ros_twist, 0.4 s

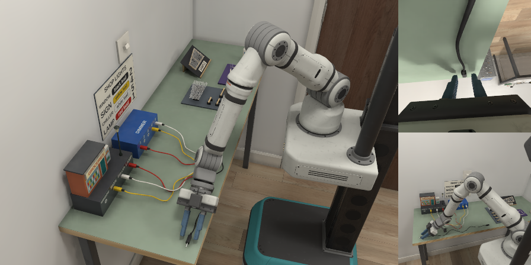R 408 542 23, 6 76 -64, -100 8 1, 30. Camera 233 1211 971, 17 -75 -64, -97 -23 1

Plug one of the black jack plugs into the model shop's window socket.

twist: {linear: {x: 0.000, y: 0.000, z: -0.014}, angular: {x: 0.00, y: 0.00, z: 0.00}}
gripper: {position: 0.030}
